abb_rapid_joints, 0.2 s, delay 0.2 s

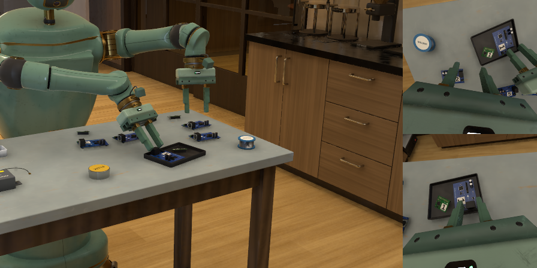R joints 109 2 -99 70 -147 68 50, 721 68 37, 69 18 -70, 25 -97 0, 30. L joints 121 30 -95 64 128 -101 43, 705 225 118, 22 -8 -97, -37 -93 -1, 48. Torso joints 163. Camera 2088 -771 594, -77 56 -31, 58 81 3
T_ROB_R: MoveAbsJ [109.1,1.9,-99.3,70.1,-146.6,68.5,49.6], vmax, fine, tool0;
T_ROB_R: g_MoveTo 29.7;
T_ROB_L: MoveAbsJ [121.2,30.3,-95.2,63.6,127.9,-100.8,42.7], vmax, fine, tool0;
T_ROB_L: g_MoveTo 47.7;
Set_torso [162.6];

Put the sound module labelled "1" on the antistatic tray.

T_ROB_R: MoveAbsJ [116.4,4.5,-97.1,76.4,-142.6,75.0,46.9], vmax, fine, tool0;
